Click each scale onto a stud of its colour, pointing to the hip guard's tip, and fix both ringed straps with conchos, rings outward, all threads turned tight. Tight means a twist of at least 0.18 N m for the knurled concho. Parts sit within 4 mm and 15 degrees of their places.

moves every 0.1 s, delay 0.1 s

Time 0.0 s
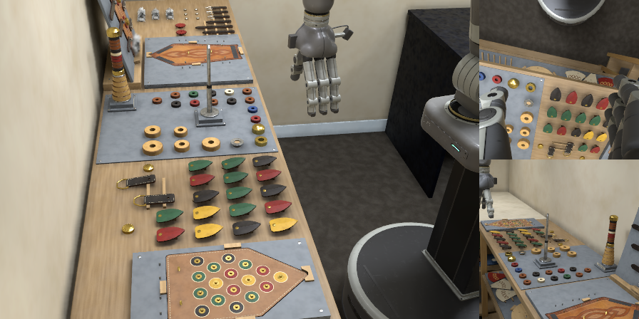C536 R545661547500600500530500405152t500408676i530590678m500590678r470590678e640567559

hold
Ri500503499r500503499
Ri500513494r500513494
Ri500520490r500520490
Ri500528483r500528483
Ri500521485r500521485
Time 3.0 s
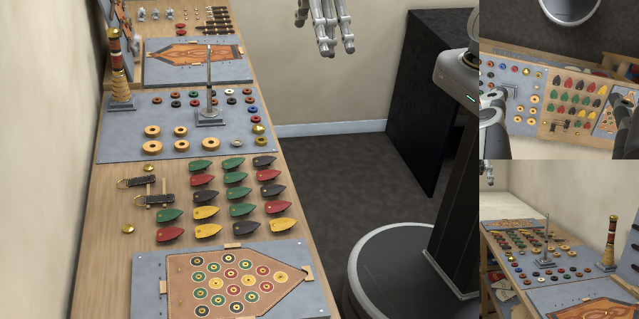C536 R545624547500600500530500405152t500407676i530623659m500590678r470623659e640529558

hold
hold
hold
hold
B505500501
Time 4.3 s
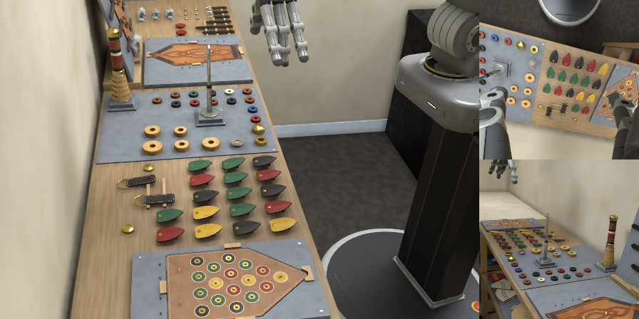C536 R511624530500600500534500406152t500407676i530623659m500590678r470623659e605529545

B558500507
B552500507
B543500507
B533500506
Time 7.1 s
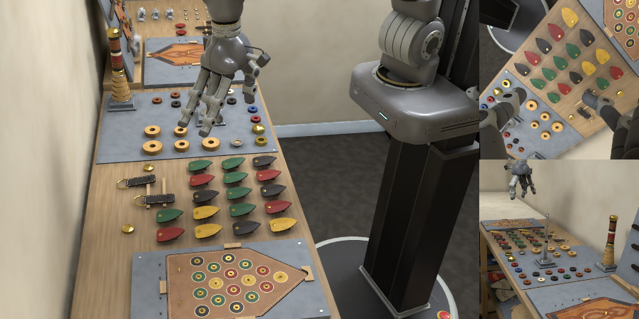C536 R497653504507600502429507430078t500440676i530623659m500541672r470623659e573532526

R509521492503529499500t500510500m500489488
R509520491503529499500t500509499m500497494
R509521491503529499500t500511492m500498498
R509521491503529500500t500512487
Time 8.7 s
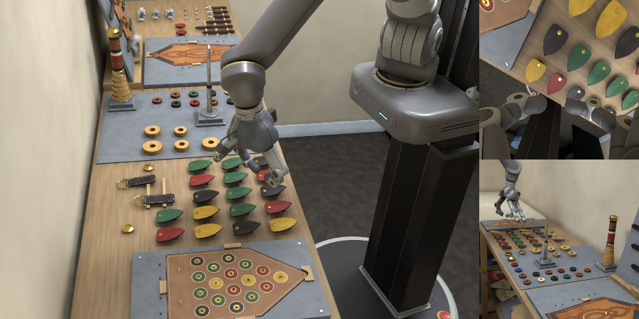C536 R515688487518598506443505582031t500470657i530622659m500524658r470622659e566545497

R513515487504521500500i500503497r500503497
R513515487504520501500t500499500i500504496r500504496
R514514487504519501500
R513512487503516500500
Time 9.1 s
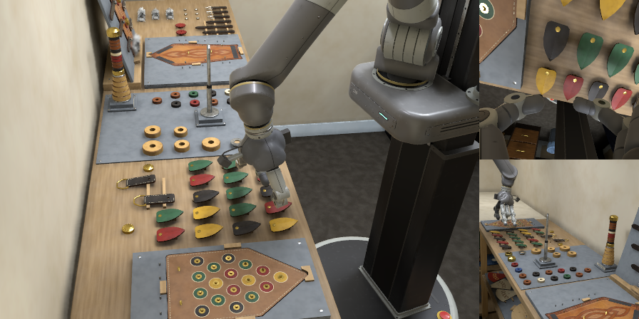C536 R521695481519598507471499596040t500467657i530622660m500530660r470622660e568550489

R507507492502510500500
Ri500503497
R500500501
hold
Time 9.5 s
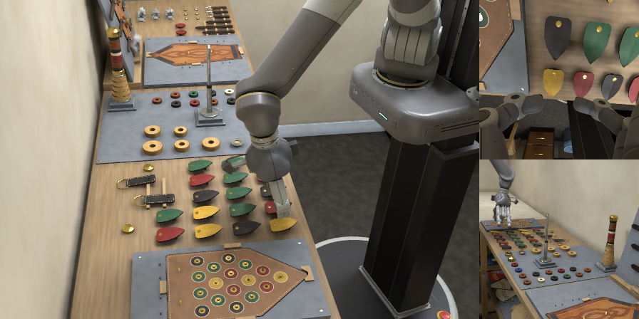C536 R523697479520598507480497598040t500467657i530621660m500530660r470622660e569551486

R501502500
R506513496500503503500i500505496
R512525493501506505500
R510527495501504504500i500503497
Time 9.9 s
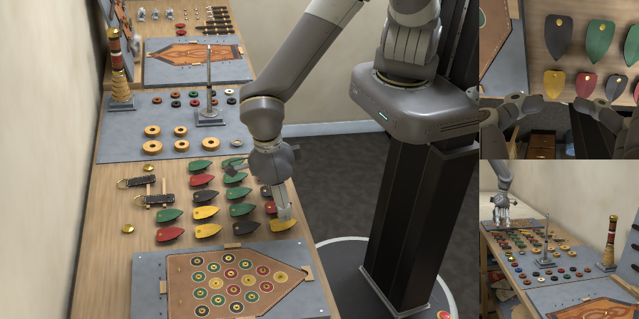C536 R526703478517598507484496599040t500467658i530624658m500530660r470622660e570553483

R504523498
R499518500
R499515500
R501510500
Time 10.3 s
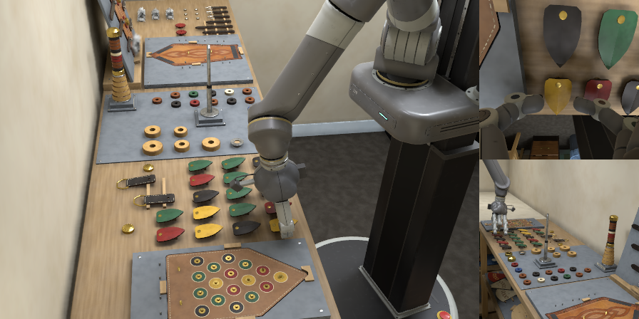C536 R527711477515599507485495599040t500467658i530625657m500530660r470622660e567559479

R500506500
hold
hold
hold
Rt500505500m500496500r500503497
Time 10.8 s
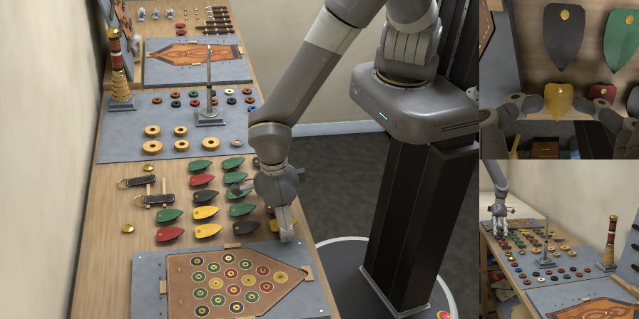C536 R527713477515599507485496599040t500467658i530625657m500530660r470622660e566560479

Rt500506500m500495500
hold
Rt500500501m500499500
Rt500499500i500498502m500498499r500502498
Ri500495504r500501499
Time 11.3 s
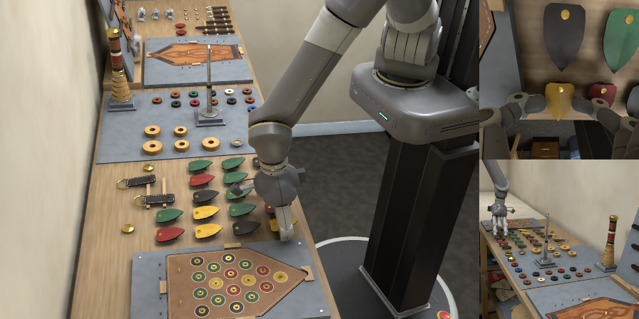C536 R527713477515599507485496599034t500470658i530625657m500528660r470621660e566559479

Rt500501499i500493506m500497499r500500499
Ri500494505r500500499
R500499500i500496503m500498500r500501499
R500497500i500497502
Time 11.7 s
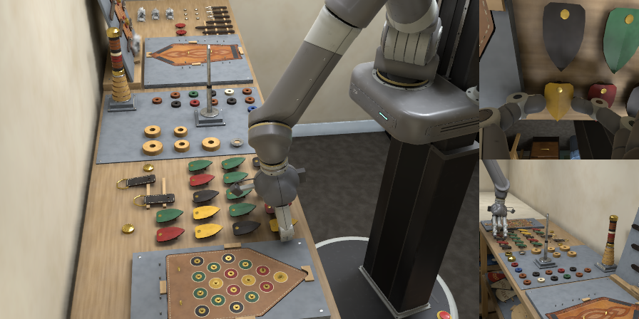C536 R527713477515599507485496599034t500470658i530618662m500527660r470617664e566559479

R500494499
R500484496
R501475490
R502478474
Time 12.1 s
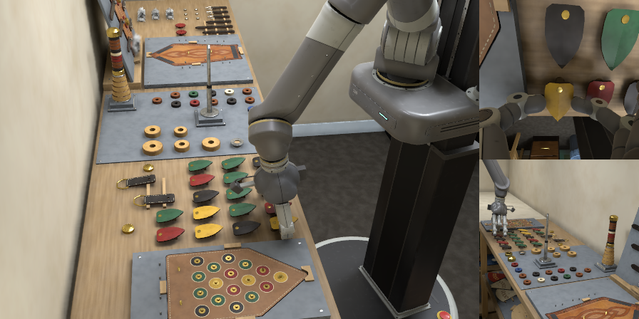C536 R526708476515599506485496599034t500470658i530616664m500527660r470616665e570556481

R501487459
R501496452500499500500
R502500451
R502500451
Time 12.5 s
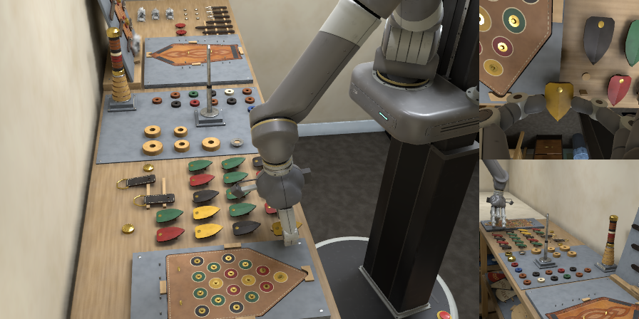C536 R527703458515599507485496599034t500470658i530616664m500527660r470616664e576559475

R502500453
R502502461
R501503472499499501500
R500502486
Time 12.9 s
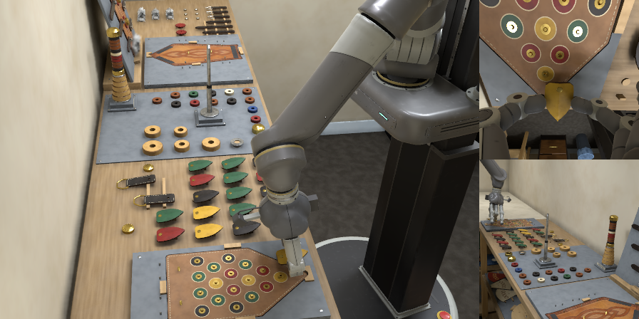C536 R528703439515599507484495599034t500470658i530616664m500527660r470616664e578565469

R500500496499500500500
hold
hold
R500506500
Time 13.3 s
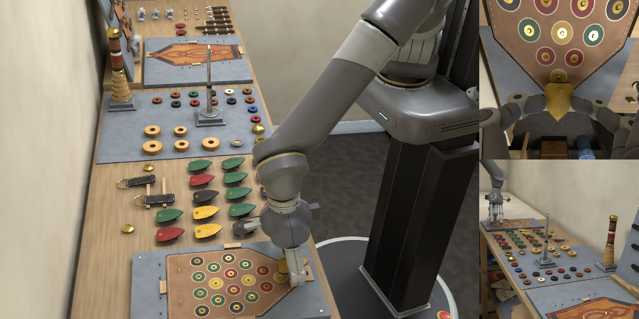C536 R528704437514599506484496599034t500470658i530616664m500527660r470616664e578565468

R500511499501500501500
R499511500
R500509500
R500506500
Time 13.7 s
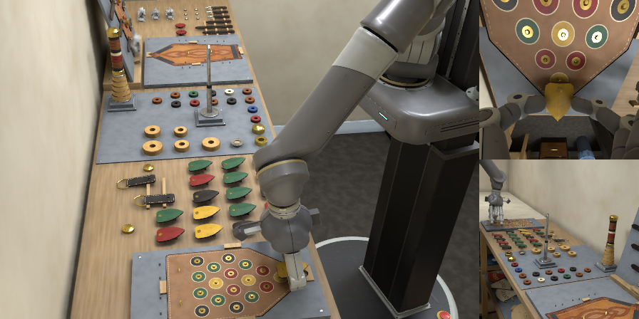C536 R528708437514599507484495599034t500470658i530616664m500527660r470616664e577568466

R500504500
hold
hold
hold
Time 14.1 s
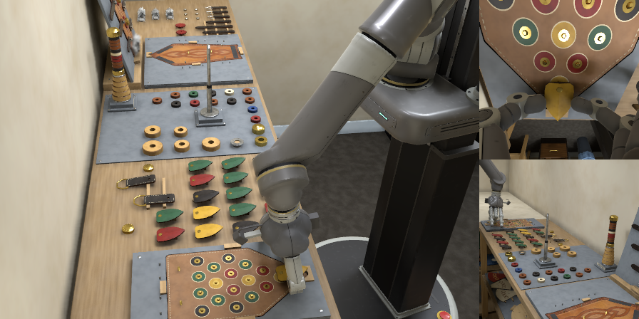C536 R528709437513599507484495599034t500470658i530616664m500527660r470616664e577569466

Rt500501500m500499500r500502499
Rt500501500m500499500r500501500
Rt500498500m500502500
Rt500497500m500503500
Ri500501499m500504500
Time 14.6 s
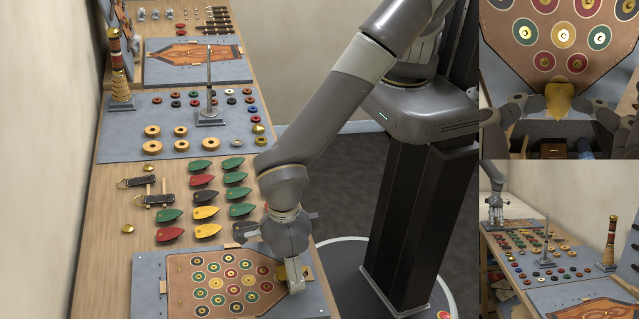C536 R528709437513599507484495599035t500469658i530616664m500528661r470617664e577569466

Ri500505496r500505496
Ri500507495r500507494
Ri500506495r500506495
R500498500i500504497r500505496
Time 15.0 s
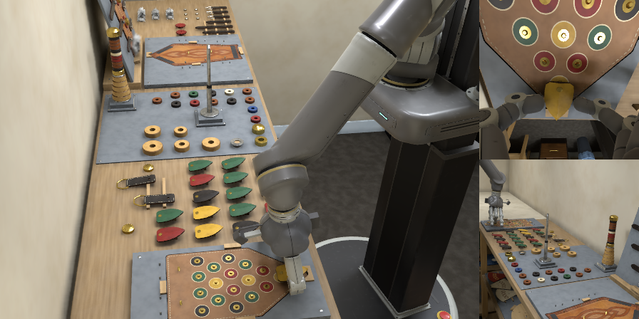C536 R528709437513599507484495599040t500467658i530622659m500531661r470620661e577569466

R500494500i500501499
R494492507502500500500i500504496r500503497
R483496520506500500500i500503497
R481502521506500500500r500503497
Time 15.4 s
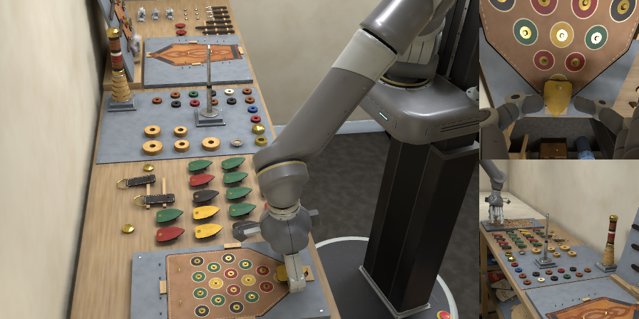C536 R526707439513599509484493598041t500467658i530622659m500531661r470622660e577569466

R489508511i500504496r500504496
R498511503501500500500
R501513500501500500500
R501517501
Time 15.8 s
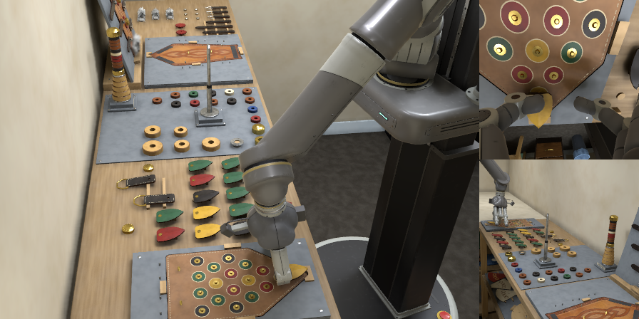C536 R522709443513598513484489598039t500469656i530622659m500531661r470622660e574571465

R500519503t500498504
R500519504
Rt500495507
Rt500494509
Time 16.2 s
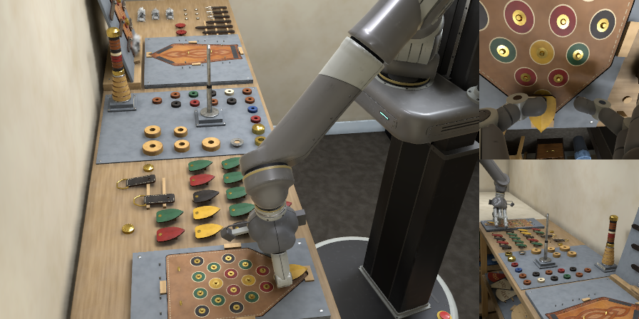C536 R522711442513599511484492598036t500472651i530622659m500531661r470622660e573572465

Rt500492510
Rt500491512
R500515506t500490512
R500505506t500489513
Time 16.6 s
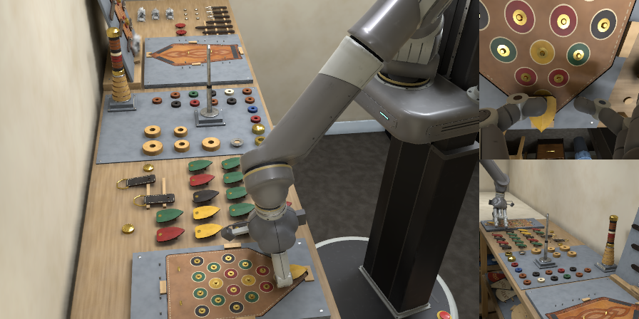C536 R522711442513599510484492598036t500472651i530622659m500531661r470622660e573571466

R500493506t500488514
R501486513t500488512
R502482522
R501485536501500500500t500498501
